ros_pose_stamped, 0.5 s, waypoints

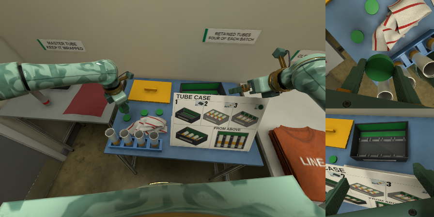R 441 -361 333, 57 14 -81, 20 -98 -3, 110. L 476 145 216, 2 -5 -100, -85 -52 1, 46. Base. Camera 95 -7 716, 58 -5 -81, -8 -100 0
right_pose: {position: {x: 0.4408, y: -0.3610, z: 0.3329}, orientation: {x: -0.947, y: -0.093, z: -0.305, w: 0.043}}
right_gripper: {position: 0.1100}
left_pose: {position: {x: 0.4761, y: 0.1452, z: 0.2158}, orientation: {x: 0.873, y: -0.487, z: 0.022, w: 0.016}}
left_gripper: {position: 0.0463}
base: {forward: 0.0000, left: 0.0000, turn_left: 0.000}

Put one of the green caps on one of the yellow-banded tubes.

right_pose: {position: {x: 0.4409, y: -0.3606, z: 0.3330}, orientation: {x: -0.947, y: -0.093, z: -0.305, w: 0.043}}
left_pose: {position: {x: 0.3511, y: 0.0186, z: 0.2170}, orientation: {x: 0.824, y: -0.559, z: 0.076, w: 0.051}}
left_gripper: {position: 0.0363}
